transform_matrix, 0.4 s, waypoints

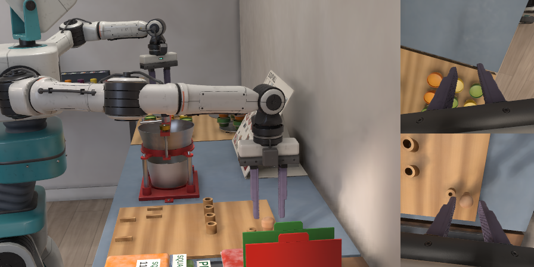R 569 -462 71, 0 0 -100, 97 -23 0, 46. L 491 408 178, 1 0 -100, -98 -22 -1, 40. Base. Camera 150 -1562 571, 23 94 -26, 97 -25 -4
right matrix: 0.231 0.973 -0.002 0.569 0.973 -0.231 0.000 -0.462 0.000 -0.002 -1.000 0.071; gripper: 0.046
left matrix: 0.216 -0.976 0.006 0.491 -0.976 -0.216 -0.001 0.408 0.002 -0.006 -1.000 0.178; gripper: 0.040
base: 0.000 0.000 0.000

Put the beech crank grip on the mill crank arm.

right matrix: 0.231 0.973 -0.003 0.568 0.973 -0.231 0.000 -0.461 0.000 -0.003 -1.000 0.049
left matrix: 0.216 -0.976 0.006 0.492 -0.976 -0.216 -0.001 0.408 0.002 -0.006 -1.000 0.178
